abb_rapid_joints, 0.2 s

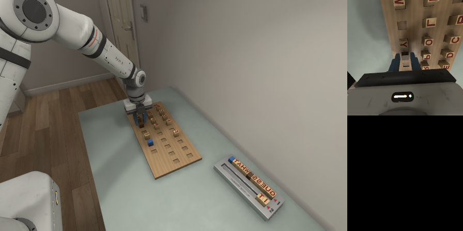R joints -33 40 99 0 41 127, 525 306 884, 0 0 -100, 100 -6 0, 28. Torso joints 511. Base. Camera 360 -267 1417, 39 65 -65, 87 -50 1
MoveAbsJ [-33.4,40.1,99.0,0.1,41.1,127.0], vmax, fine, tool0;
g_MoveTo 27.9;
Set_torso [510.5];
Set_base [0.0,0.0,0.0];

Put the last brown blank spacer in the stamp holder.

MoveAbsJ [-33.3,40.5,99.2,0.1,40.4,126.9], vmax, fine, tool0;
Set_base [-0.2,0.0,0.0];
